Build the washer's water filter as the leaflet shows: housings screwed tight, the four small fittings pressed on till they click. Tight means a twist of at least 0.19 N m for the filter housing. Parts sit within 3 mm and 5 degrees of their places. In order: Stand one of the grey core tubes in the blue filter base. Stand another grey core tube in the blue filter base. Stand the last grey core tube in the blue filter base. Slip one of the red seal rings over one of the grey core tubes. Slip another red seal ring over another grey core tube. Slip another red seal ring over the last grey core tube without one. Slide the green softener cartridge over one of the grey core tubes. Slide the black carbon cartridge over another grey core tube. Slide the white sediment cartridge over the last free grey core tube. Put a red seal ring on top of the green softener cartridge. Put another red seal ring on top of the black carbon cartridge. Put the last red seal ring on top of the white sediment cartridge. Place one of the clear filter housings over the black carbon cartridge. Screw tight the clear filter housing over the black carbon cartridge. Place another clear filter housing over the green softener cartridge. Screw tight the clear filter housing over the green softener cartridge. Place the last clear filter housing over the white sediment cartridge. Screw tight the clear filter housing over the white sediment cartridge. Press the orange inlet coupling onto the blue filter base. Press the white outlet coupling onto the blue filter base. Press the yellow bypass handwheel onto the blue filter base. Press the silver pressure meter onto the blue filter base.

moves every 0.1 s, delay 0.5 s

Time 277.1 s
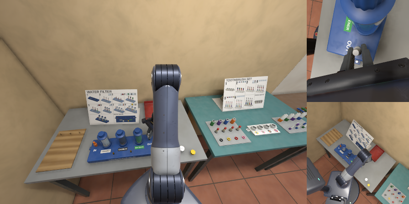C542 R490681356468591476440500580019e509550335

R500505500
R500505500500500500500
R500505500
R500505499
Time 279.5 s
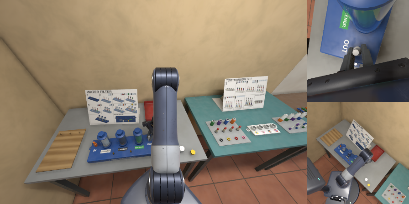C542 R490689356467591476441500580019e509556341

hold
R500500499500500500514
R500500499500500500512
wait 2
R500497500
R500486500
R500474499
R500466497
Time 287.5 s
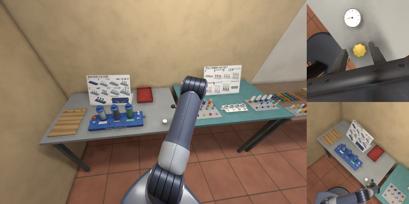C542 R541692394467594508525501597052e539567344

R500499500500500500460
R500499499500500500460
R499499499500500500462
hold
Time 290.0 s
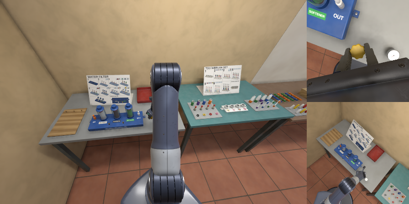C542 R491672395478594526576500565032e508548331

R451505500500516500500
R451507500500516500500
R453509499500515501500
R458510499501513501500
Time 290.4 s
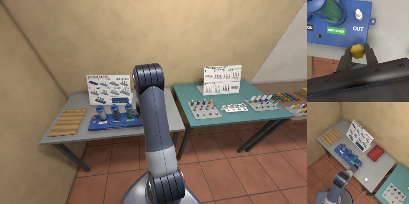C542 R469672396485594530588499547032e494548330

R470510499501510500500
R482509499500507500500
R493505499500504501500
R499501500
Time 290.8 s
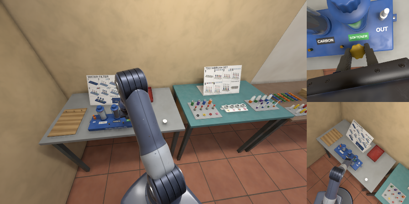C542 R447675396492594533597499525032e479553330

hold
hold
hold
hold
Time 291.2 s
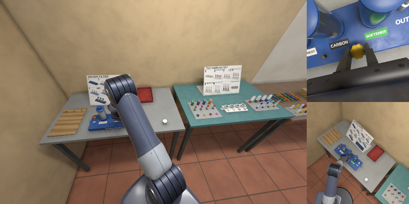C542 R435679396497594534599499512032e469559331

R502499499
R503499500
R502499500
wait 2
R501500499
R501503500
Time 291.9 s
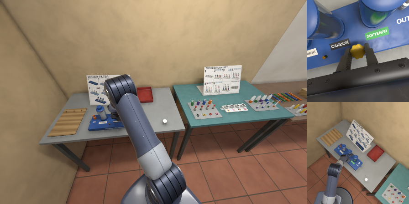C542 R435680396496594534599500511032e469560331

R501505500
R500505500
R500504500
R500505500500500501500
R501505500
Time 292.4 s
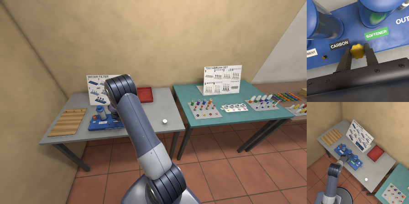C542 R435680396496594534599500511032e469560331

R501505500
R501505500
R501504499
R501504499
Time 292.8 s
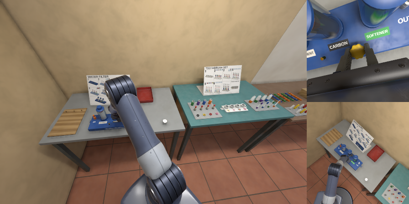C542 R435682396496594534599500511032e468561332

R501505499
R501505500
R501505500
R501504500
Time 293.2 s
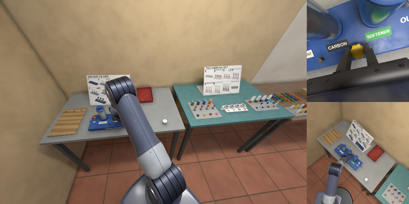C542 R435685396496594534599501511032e467563333

R501504499
R501504500
hold
hold
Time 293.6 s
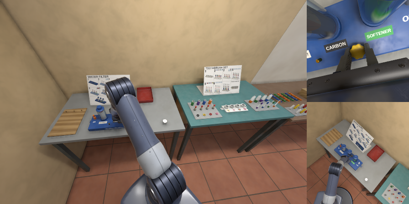C542 R435687396496594534599501511032e467564334

R501501500
R501499500
R501498500
hold
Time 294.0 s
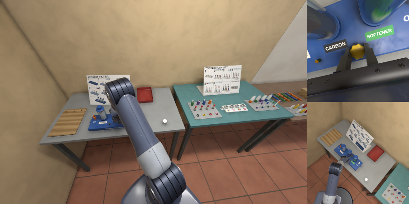C542 R435688396495594535599501511032e466565335

hold
R501498500501501500515
R501498500501501500512
R501499499500500500500
hold
R501494499
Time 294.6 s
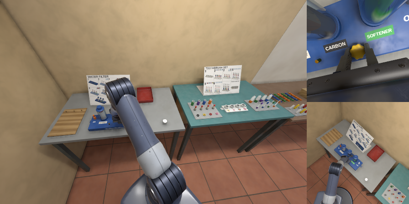C542 R435688396496594534599501511032e467565334

R501484499
R504475500500499500500
R509470500500497500500
R520470500500496500514
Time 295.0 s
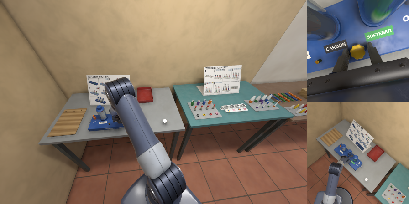C542 R435687396496594535599501510044e467564334

R533475501500495500500
R544483502499494500500
R548490503499494500500
R550495503500494500500
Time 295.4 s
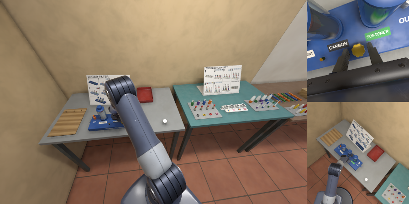C542 R435681396496594535599501511044e469561332

R550498502500494500500
R551500502500494499500
R550503503500494499500
R550505503500494500500
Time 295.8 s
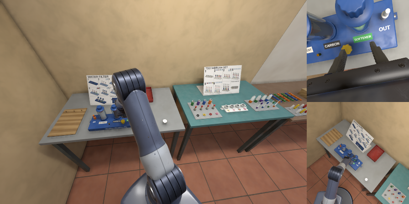C542 R448671397493594534598501519058e479552328

R550506503500494500500
R549508502500494499500
R549510502500494499500
R549511502500493500500
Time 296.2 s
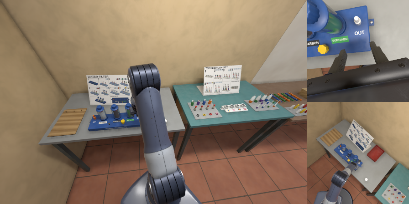C542 R470670398490594533596501527058e492548329

R548513503500493500500
R546515503500494499500
R542518501500495499500
R533517501501495500500
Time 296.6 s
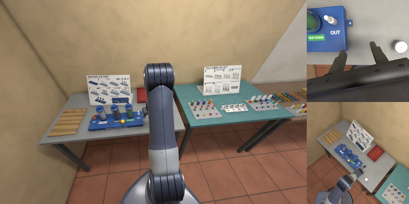C542 R492673399487594532593500536058e504548332

R520516500
R510512500500498499500
hold
hold
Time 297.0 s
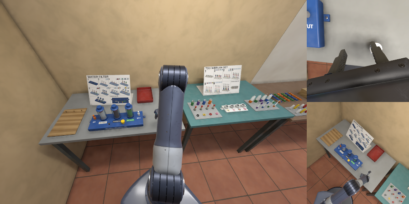C542 R513679401484594530589501545058e516553337

hold
hold
hold
R499500499
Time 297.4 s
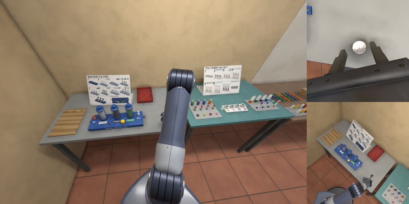C542 R523686401483594530587500550058e523558341

hold
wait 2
R499510501
R499520502
R499523501
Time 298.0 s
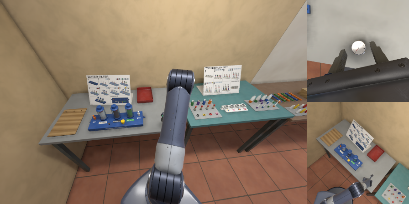C542 R523686401483594530587500550058e523558341

R500519500
R500511499
hold
hold
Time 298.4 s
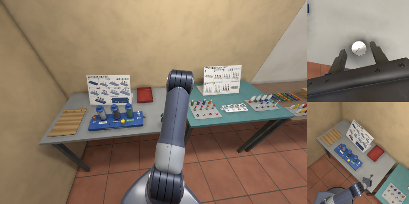C542 R523689401483594530587500550058e523559342

R500499499500500500460
R500499499500500500460
R500499500500500500460
R500500500500500500460
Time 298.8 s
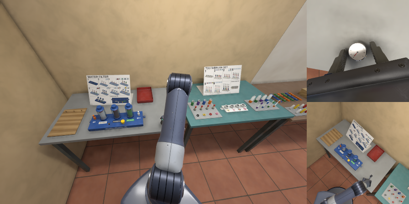C542 R523696401483594530587500550058e524565347

R500500499500500500490
R500500499500500500490
R500500499500500500490
hold
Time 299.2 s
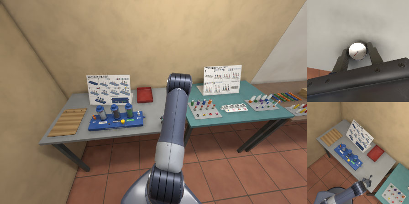C542 R523696401483594530587500550040e524565347

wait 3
R499488499
R496476499500501500500
R486466499501502500500
R473463498500503500500
R461467496500503500500
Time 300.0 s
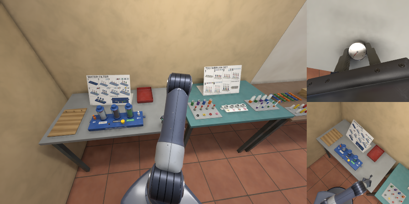C542 R523696401483594530587500550038e524565347

R454475495500503500500
R449482495500504500500
R447486496500504500500
R447490496500503501500
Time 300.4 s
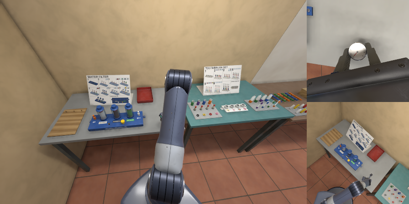C542 R519685401484594531588500548038e521559342

R447492495500503501500
R446494495500504500500
R445495495500504500500
R446498495500504501500
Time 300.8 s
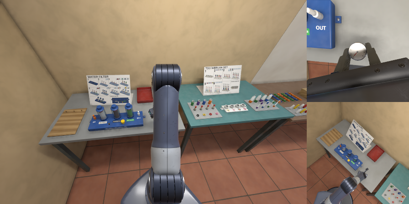C542 R498675399486594531590499543038e509550334

R446499496500504501500
R446500496500503500500
R446501495500503500500
R447503495500504501500
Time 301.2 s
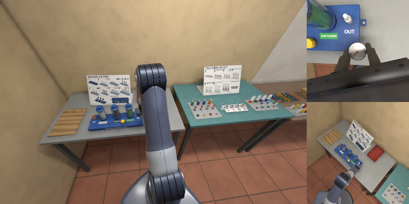C542 R474672398488594532592499538038e496548331

R447504495500504501500
R446505495500503501500
R447506495500503500500
R450508496500503500500
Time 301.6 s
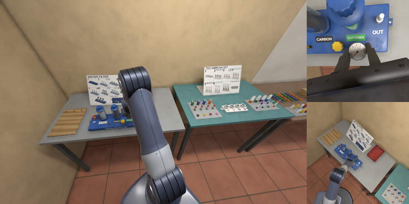C542 R450672396489594533594499533038e482551329

R454509496500503501500
R465510497501503501500
R478509497
R491505498
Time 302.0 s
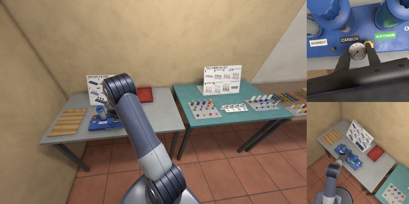C542 R426674394491594533596500528038e469557328

hold
hold
hold
hold
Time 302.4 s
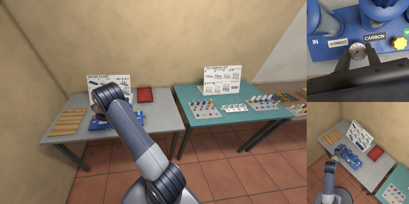C542 R408679393492594534597499523038e457566328

R502499500
R502499501
hold
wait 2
R501501499
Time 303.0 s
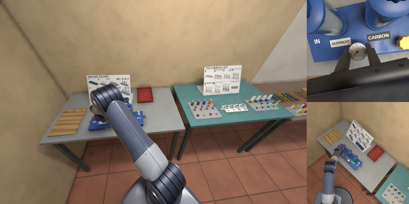C542 R406679393492594534597500523038e456568328

R501503499499501500500
R501504499
R502504499
R502504499
R501504499500501501500
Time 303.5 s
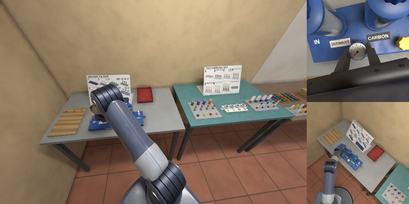C542 R406679393492594534597500523038e456568328

R500505500
R501505500
R501505500
R501504499
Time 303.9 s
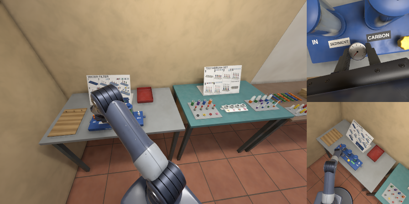C542 R406682393492594533597500523038e455569329

R501506500
R501505500
R501504500
R501504500
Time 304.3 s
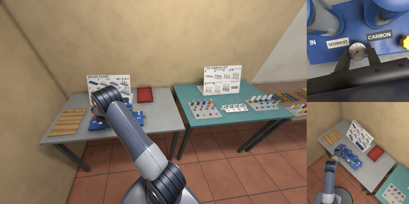C542 R406684393492594533598501522038e455571329

R501504500
R501505500
hold
hold
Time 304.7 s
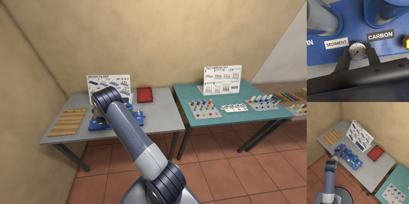C542 R406687393492594533598501522038e454572330

R501502500
R501499500
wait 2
R501499500500500500514
R501499500500500500512
